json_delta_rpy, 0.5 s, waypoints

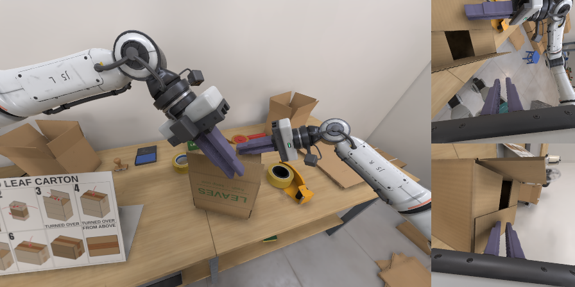R 546 -58 253, 20 87 -45, 9 44 89, 12. L 367 -21 345, -14 -60 -79, -17 -77 62, 14. Base. Camera 154 5 589, 78 5 -63, 7 -100 0

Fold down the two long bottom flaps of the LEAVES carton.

{"right": {"position": {"x": 0.9, "y": 1.2, "z": -10.6}, "rotation": {"roll": -1.0, "pitch": 0.7, "yaw": 0.1}, "grip": 0.11}, "left": {"position": {"x": 45.8, "y": -10.0, "z": -26.1}, "rotation": {"roll": 0.0, "pitch": -0.2, "yaw": 3.6}}, "base": {"forward": -0.2, "left": 0.0, "turn_left": 0.0}}
